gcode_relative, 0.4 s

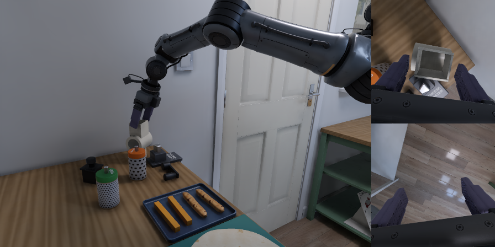R 319 38 322, -3 16 -99, 83 -55 -11, 94. L 459 773 154, 15 30 -94, 89 -46 0, 80. Base. Camera -435 717 420, 95 -12 -30, -12 -99 1

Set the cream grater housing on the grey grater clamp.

T2 G91 G1 X4.3 Y8.8 Z-25.2 A-0.1 B0.2 C0.1 S40.0
